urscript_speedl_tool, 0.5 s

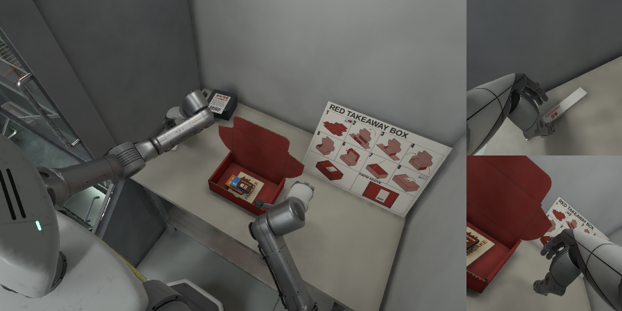R 186 874 423, 9 98 15, 52 -18 83, 57, tips 13 14 134, 25 87 136, 7 87 135, -11 87 131. L -254 973 842, -1 100 0, 94 1 -34, 48, tips 13 -18 134, 25 -83 135, 7 -83 135, -12 -84 132. Base. Camera 1827, -2 82 58, 100 2 0

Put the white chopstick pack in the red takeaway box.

speedl(in_tool([0.000, -0.001, 0.000, 0.00, 0.00, 0.00]), a=5) # right
rq_move(116) # right
set_thumb([0.000, 0.000, 0.000]) # right
set_index([0.000, 0.000, 0.000]) # right
set_middle([0.000, 0.000, 0.000]) # right
set_ring([0.000, 0.000, 0.000]) # right
speedl(in_tool([0.013, -0.010, 0.006, -0.01, 0.00, -0.14]), a=5) # left
rq_move(136) # left
set_thumb([0.000, 0.000, 0.000]) # left
set_index([0.000, 0.000, 0.000]) # left
set_middle([0.000, 0.000, 0.000]) # left
set_ring([0.000, 0.000, 0.000]) # left
set_base([0.000, 0.000, 0.000])
